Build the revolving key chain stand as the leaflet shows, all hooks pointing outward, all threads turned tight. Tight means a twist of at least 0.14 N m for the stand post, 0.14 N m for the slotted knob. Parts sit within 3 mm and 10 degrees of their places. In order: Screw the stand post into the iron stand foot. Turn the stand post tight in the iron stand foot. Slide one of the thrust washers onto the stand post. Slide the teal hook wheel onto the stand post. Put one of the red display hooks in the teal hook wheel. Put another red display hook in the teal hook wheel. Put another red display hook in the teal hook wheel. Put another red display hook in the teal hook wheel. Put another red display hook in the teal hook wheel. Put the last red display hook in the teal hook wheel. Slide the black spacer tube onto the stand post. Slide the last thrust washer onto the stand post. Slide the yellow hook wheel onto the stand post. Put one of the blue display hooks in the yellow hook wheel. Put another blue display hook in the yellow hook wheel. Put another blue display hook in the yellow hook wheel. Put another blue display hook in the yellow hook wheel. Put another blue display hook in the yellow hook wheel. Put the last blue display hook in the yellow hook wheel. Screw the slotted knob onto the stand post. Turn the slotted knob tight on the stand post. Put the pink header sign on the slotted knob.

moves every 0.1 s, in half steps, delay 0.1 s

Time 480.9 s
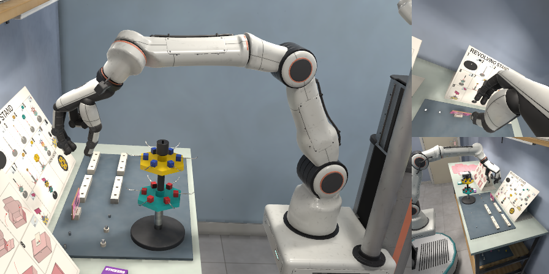C523 R431623506502600501403502523030t521541676i533592678m509593678r486557594l470556584e563560527

R491600511498464504500
R498582506498472504500
R502554504498482504500
R502528502498490502500
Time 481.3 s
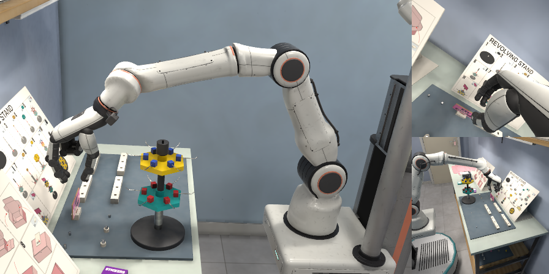C523 R427643509502600501400502498030t521541676i533592678m509593678r486557594l470556584e560562530

hold
R502500500
hold
hold
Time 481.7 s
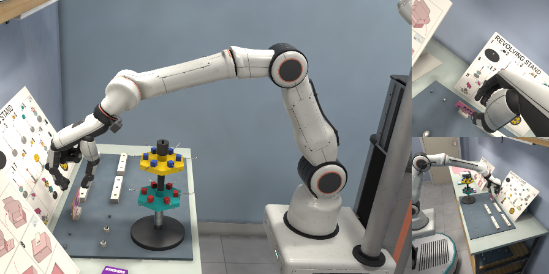C523 R427648509501600500400501491030t521541676i533592678m509593678r486557594l470556584e560562531

R504500496
R507506488
R507516484
R507528484
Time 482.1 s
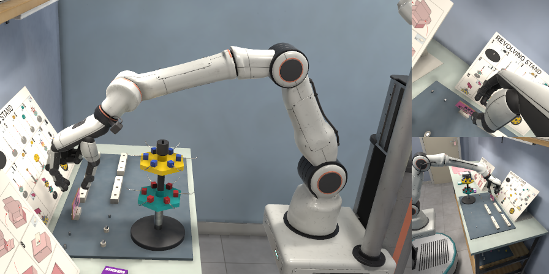C523 R428649508501600500400501491030t521541676i533592678m509593678r486557594l470556584e560562530

R507532490
R504530496
R502524500
R502518500
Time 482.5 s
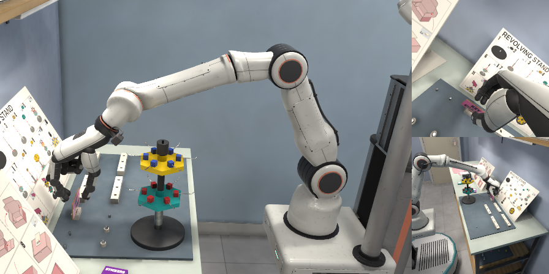C523 R429655506501600500400501491030t521541676i533592678m509593678r486557594l470556584e559562530

R502510500
hold
hold
hold
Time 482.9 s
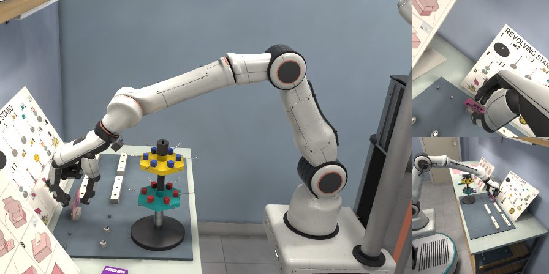C523 R429658505501600500400501491030t521541676i533592678m509593678r486557594l470556584e558563529

Rt500503500i500497500m500497500
Rt500505500i500496500m500495500
Ri500495500m500495500
Rt500504500i500495500m500495500
Rt500504500i500495500m500495500
